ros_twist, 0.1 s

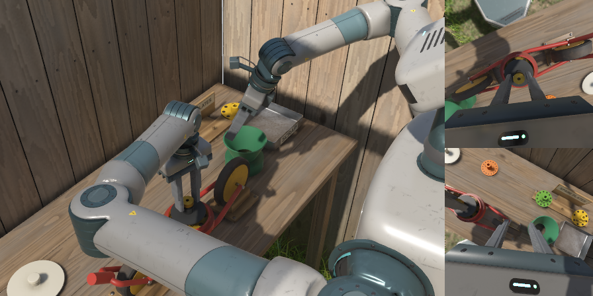R 583 -340 244, 38 10 -92, 25 -97 0, 56. L 581 -109 168, 0 0 -100, 31 95 0, 40. Base. Camera 44 583 1087, 40 -64 -65, -85 -53 0

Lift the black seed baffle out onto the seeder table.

right_twist: {linear: {x: 0.000, y: 0.000, z: 0.000}, angular: {x: 0.00, y: 0.00, z: 0.00}}
right_gripper: {position: 0.056}
left_twist: {linear: {x: 0.000, y: 0.000, z: 0.000}, angular: {x: 0.00, y: 0.01, z: -1.05}}
left_gripper: {position: 0.040}
cmd_vel: {linear: {x: 0.000, y: 0.000}, angular: {z: 0.00}}
